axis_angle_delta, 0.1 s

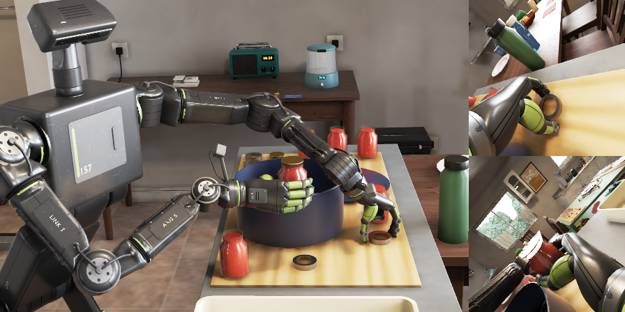R 467 266 1025, 15 98 -9, 99 -15 0, 50, tips 15 13 124, 20 78 125, 4 79 125, -13 81 121, -27 83 109. L 577 478 824, 0 0 -100, -50 -86 0, 66, tips 15 -6 125, 24 -87 125, 6 -87 125, -10 -40 66, -22 -39 59. Base. Camera 1293 -1065 1634, -57 75 -33, 81 59 -5

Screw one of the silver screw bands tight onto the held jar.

right position: 0.0 0.0 0.1; rotation: -0.98 0.22 0.03 0.1; gripper: 3.6; thumb: 0.3 3.5 -0.8; index: 0.0 -1.9 -0.3; middle: 0.0 -1.2 -0.3; ring: 0.1 -0.7 -0.1; little: 0.0 -0.3 0.0
left position: 0.0 0.0 0.0; gripper: 5.1; thumb: 0.0 -1.1 0.0; index: 0.0 1.1 0.0; middle: 0.0 1.1 0.0; ring: 0.0 0.0 -0.1; little: 0.0 0.0 0.0
